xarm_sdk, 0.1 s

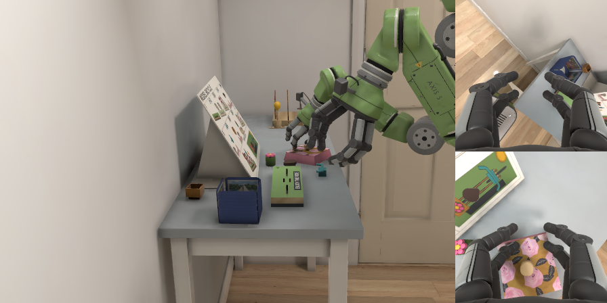R 478 -459 54, 40 -41 -82, -72 -70 0, 42, tips 19 -29 146, 18 29 146, -18 30 147, -18 -29 147. L 459 191 201, 50 -1 -87, 60 -72 35, 42, tips 18 29 147, 18 -29 146, -18 -29 146, -18 30 147. Base. Camera 567 1075 457, 9 -96 -27, -100 -8 -5
right.set_servo_cartesian([478.1, -459.1, 54.3, 179.9, -34.9, -45.8])
right.set_gripper_position(281)
right.move_thumb(18.7, -29.0, 146.2)
right.move_index(18.4, 28.6, 146.2)
right.move_middle(-18.4, 29.5, 146.9)
right.move_ring(-18.4, -29.1, 146.7)
left.set_servo_cartesian([458.7, 190.9, 200.6, 157.9, -20.8, 47.8])
left.set_gripper_position(285)
left.move_thumb(18.4, 29.2, 146.7)
left.move_index(18.4, -29.0, 146.2)
left.move_middle(-18.4, -29.3, 146.4)
left.move_ring(-18.4, 29.6, 146.6)
base.move(0.0, 0.0, 0.0)

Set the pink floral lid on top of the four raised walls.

right.set_servo_cartesian([478.1, -458.2, 50.8, 179.9, -34.8, -45.8])
right.set_gripper_position(282)
right.move_thumb(18.7, -29.0, 146.3)
right.move_index(18.4, 29.0, 146.2)
right.move_middle(-18.4, 28.5, 146.9)
right.move_ring(-18.4, -29.2, 146.2)
left.set_servo_cartesian([459.4, 191.0, 199.9, 158.0, -20.8, 47.8])
left.set_gripper_position(288)
left.move_thumb(18.4, 29.4, 146.7)
left.move_index(18.4, -29.1, 146.2)
left.move_middle(-18.4, -29.1, 146.4)
left.move_ring(-18.4, 29.3, 146.5)
